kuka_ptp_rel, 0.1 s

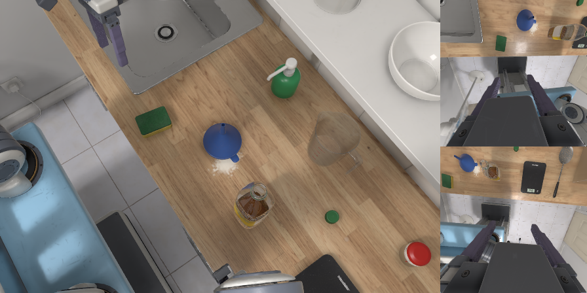R joints 28 -8 89 0 99 -28, 521 -315 530, 0 0 -100, 0 -100 0, 80. L joints 12 3 99 9 87 -7, 589 210 428, -12 -19 -97, 13 -98 18, 60. Torso joints 874. Camera 504 -276 1094, 21 28 -94, 82 -57 1

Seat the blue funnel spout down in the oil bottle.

L: PTP_REL {A1 0.92, A2 4.45, A3 -1.01, A4 3.73, A5 0.54, A6 1.38}
L: GRIP(60.1)
